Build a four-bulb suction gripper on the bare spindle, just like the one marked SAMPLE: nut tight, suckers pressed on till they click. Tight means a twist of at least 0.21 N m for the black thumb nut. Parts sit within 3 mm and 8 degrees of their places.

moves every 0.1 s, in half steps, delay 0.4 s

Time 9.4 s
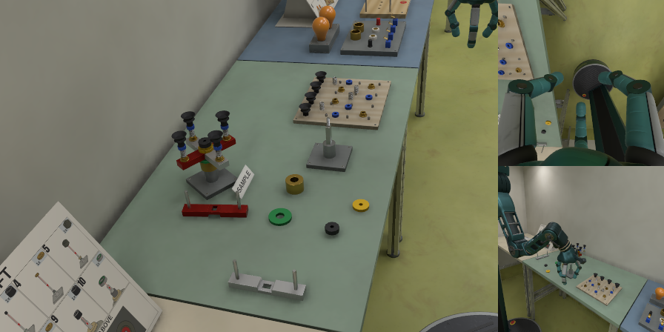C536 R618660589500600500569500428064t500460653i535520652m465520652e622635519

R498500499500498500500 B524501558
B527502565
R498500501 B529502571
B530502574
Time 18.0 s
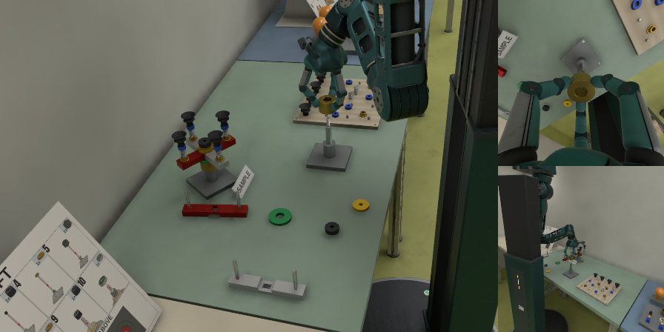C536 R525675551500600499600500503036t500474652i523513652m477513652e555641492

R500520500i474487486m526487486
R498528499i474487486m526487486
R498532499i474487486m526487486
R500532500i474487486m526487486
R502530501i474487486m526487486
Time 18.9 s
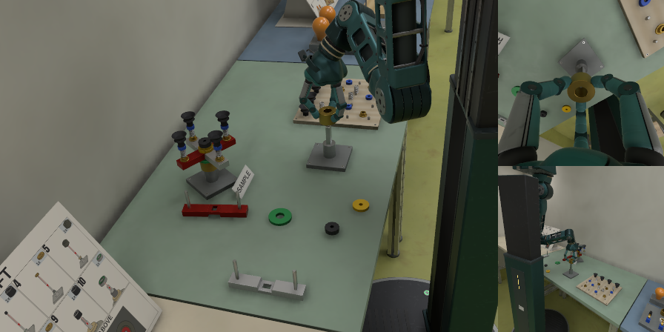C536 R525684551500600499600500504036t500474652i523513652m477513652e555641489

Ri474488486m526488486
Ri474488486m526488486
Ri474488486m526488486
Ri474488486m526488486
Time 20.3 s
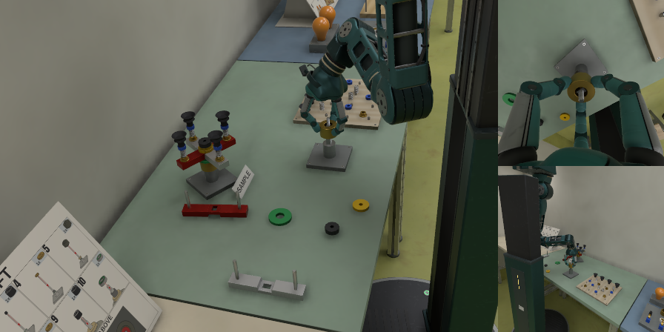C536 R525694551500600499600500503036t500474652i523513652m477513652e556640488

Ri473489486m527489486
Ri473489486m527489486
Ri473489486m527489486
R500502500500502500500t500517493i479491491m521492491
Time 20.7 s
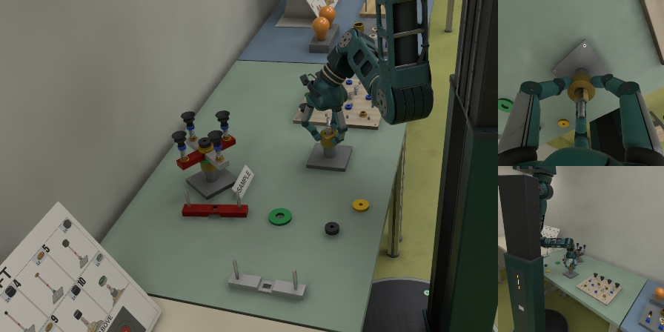C536 R525700551500600499600500504036t500474652i523513652m477513652e556640487

R500502500500504500500t500506498i493497498m507497498
R500500500500506500500t500499500i501500500m499500500
R500500500500506500500t500499500
R500498500500504500500t500499500i501501500m499501500
R500484500t500498500i501501500m499501500
R500466500500502500500t500494500i505503500m495503500
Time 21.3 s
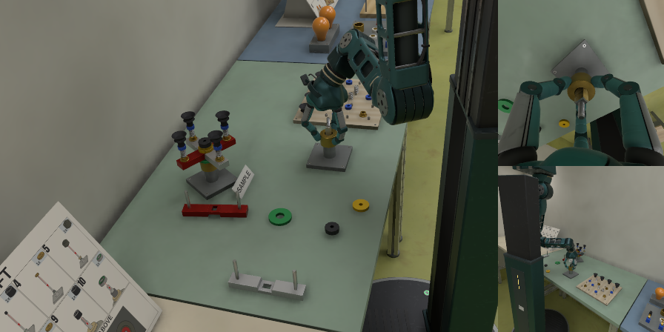C536 R525700551500600500600500502037t500474652i523513652m476514652e556640487

R500444500t500488500i510506500m489506500
R497430497500498500500t500486500i512507500m487507500
R477430484500484500500m491505500
R455442467501468498500
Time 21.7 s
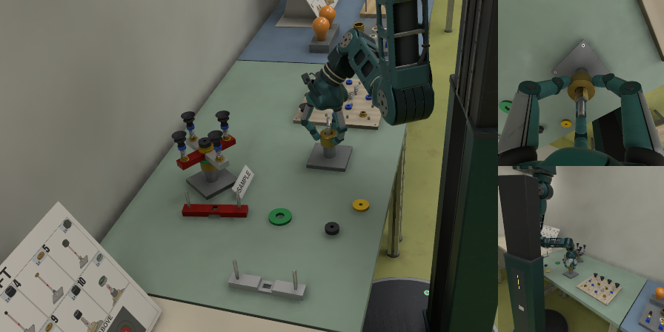C536 R525698551499600500600501499042t500471652i525515652m474515652e556640486

R435470448500456500500
R427498433498450499500t500499500
R429514423498450499500
R435522419498450501500
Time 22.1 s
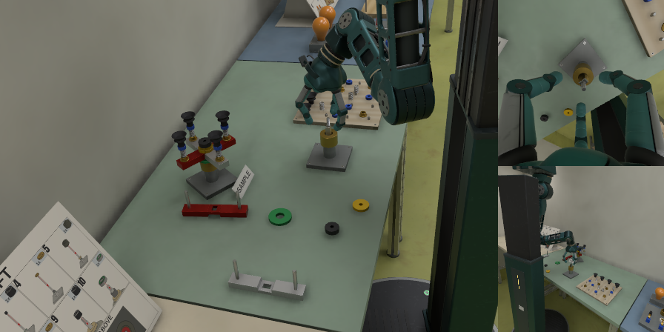C536 R523685550499600500600501503069t500457652i537521653m462522652e557640487

R444526415498452501500
R449530410499452502500
R456536408499450502500
R462542409498450501500
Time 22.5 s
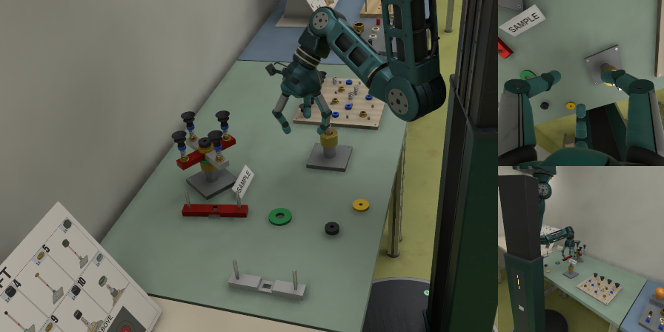C536 R508682537501600501593499537072t500455652i538522652m461522652e563641492

R470550411498450501500
R475556417498452501500
R483560431498460501500
R488560451498468501500
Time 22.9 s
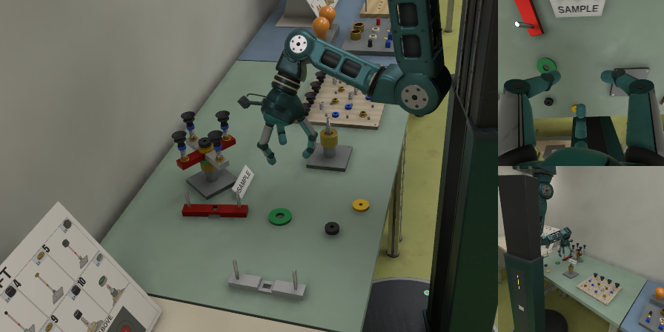C536 R497688518501600501574499567073t500455652i538522652m461522652e567641498

R495554472498482501500
R499540489498494501500
R501522498
hold
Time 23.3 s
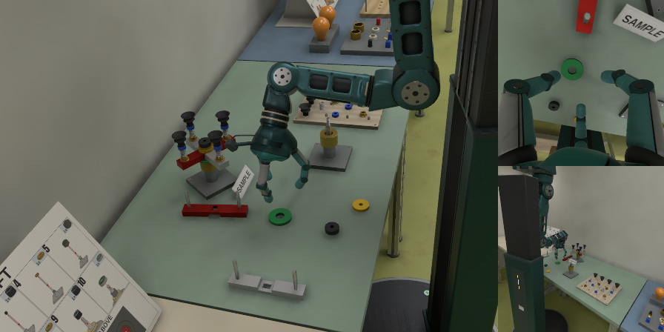C536 R491699501501600501547499588073t500455652i538522652m461522652e564642504

hold
hold
R502512501t500505500i496498500m504498500
R502524501
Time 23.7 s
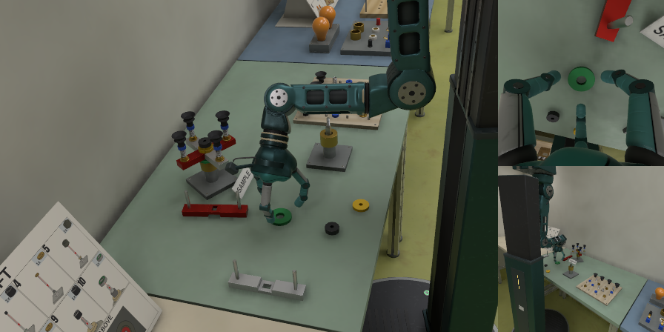C536 R491708498500600500540500592073t500455652i538522652m461522652e562642505

R499530502t500505500i496498500m504498500
R499528502t500505500i496497500m504497500
R500522500t500505500i496497500m504497500
R500514500t500505500i496497500m504497500
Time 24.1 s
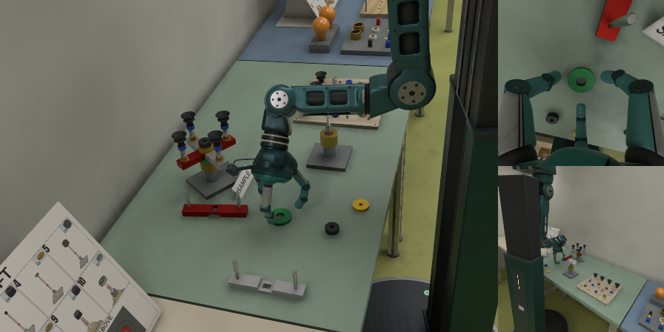C536 R491710498500600500540500592069t500458652i537521652m463521652e562642505

Rt500505500i496498500m504498500
Rt500505500i496498500
R500508500t500505500i496498500m504498500
Rt500505500i496498500m504498500
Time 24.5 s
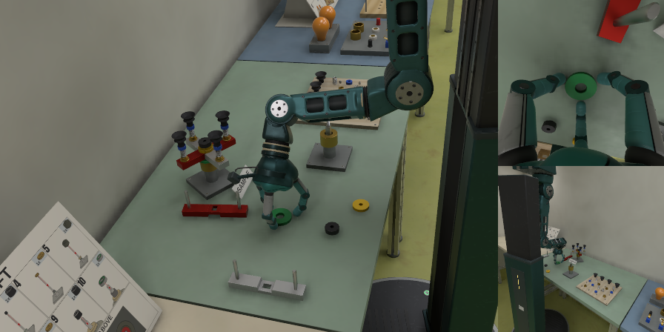C536 R491715498500600500540500592058t500464652i532519652m467519652e561642505

Rt500500501
Rt500499500i500500501
Rt500504499i496498499m504498499
Rt500507498i492496498m507496498
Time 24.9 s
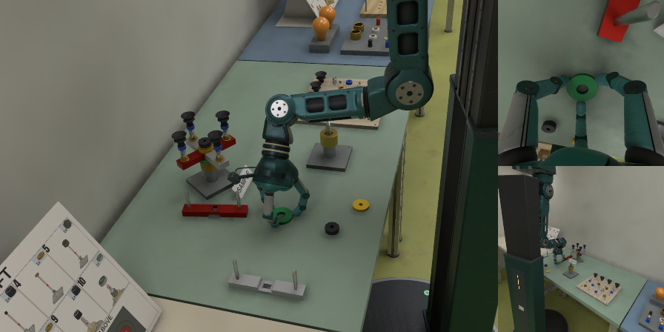C536 R491715498500600500540500592052t500470652i530517652m468519652e561642505

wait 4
R500504500
R500500500
R500494500
R500486500
R502474501
R503464503500502500500
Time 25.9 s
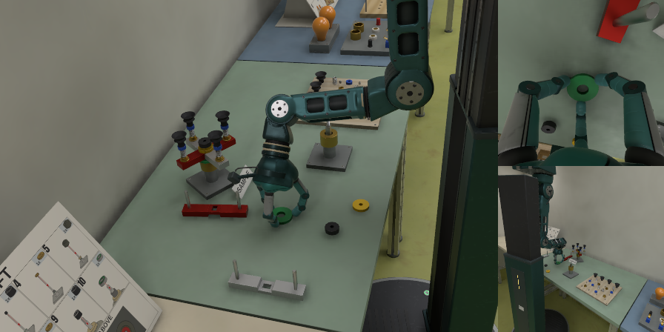C536 R491715498500600500540500592049t500471652i529517652m469518652e561642505

R503448513500508500500
R505434528500518500500
R509430550500530500500
R517434569500538500500
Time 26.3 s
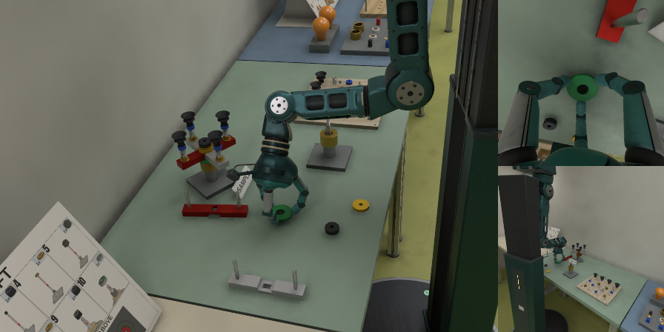C536 R491712498500600500540500592049t500471652i529517652m469518652e562642505

R522440582501544498500
R528448588501546498500
R534456590502548499500
R540462589502546499500
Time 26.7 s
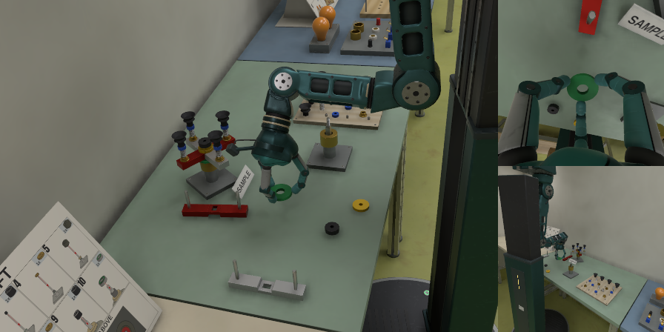C536 R492699504499600500551501586049t500471652i529517652m469518652e565641503

R547466587501546498500
R556470585501546498500
R561472582502546499500
R566474578502546499500
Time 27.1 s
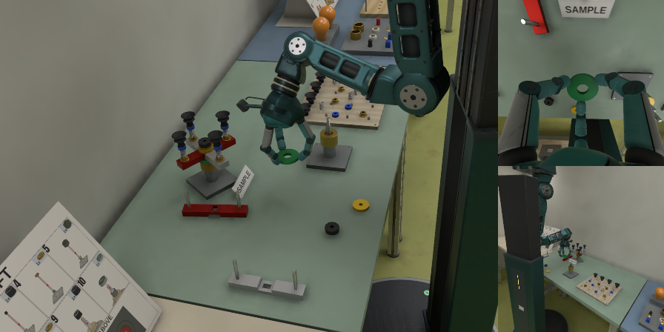C536 R498687522499600499577501564049t500471652i529517652m469518652e566641497

R566478565502546499500
R561484551501540498500
R545496535501530496500
R527506522501518496500
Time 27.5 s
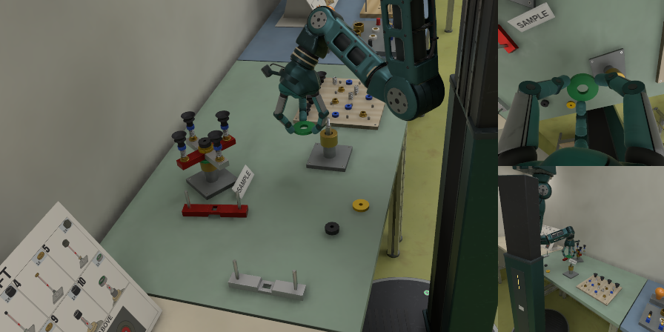C536 R510681539499600499594501535049t500471652i529517652m469518652e561641492

R512508509501508498500
hold
hold
hold
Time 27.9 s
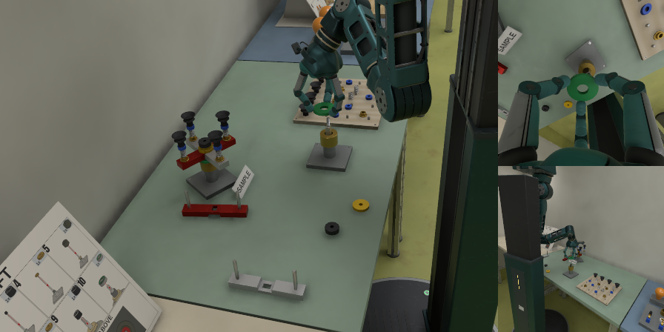C536 R522677550499600499600501507049t500471652i529517652m469518652e556641491

R500510500
R500522500
R500530500
R501532498
